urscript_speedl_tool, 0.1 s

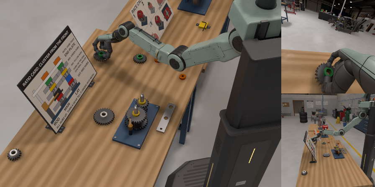R -216 1423 1560, -24 95 -19, -64 0 77, 14, tips 21 33 129, 30 78 132, 8 54 75, -14 52 67. Base. Camera 1464, 0 75 67, 100 0 0

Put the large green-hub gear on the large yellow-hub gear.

speedl(in_tool([0.072, -0.149, -0.063, 0.05, 0.00, -0.18]), a=5)
rq_move(255)
set_thumb([0.000, 0.000, 0.000])
set_index([0.000, 0.000, 0.000])
set_middle([0.000, 0.000, 0.000])
set_ring([0.000, 0.000, 0.000])
set_base([0.000, 0.000, 0.00])
